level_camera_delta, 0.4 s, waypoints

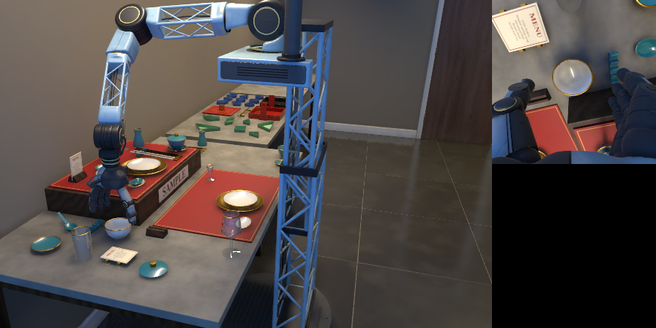R -449 723 1366, -2 100 1, -83 -2 56, 144, tips 0 -85 176, 30 83 178, 0 83 178, -30 83 178. Base. Camera 826, 1 37 93, 100 -2 0

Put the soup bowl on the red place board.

R503532502500500500483t500510500i500490500m500490500r500490500 B500500500
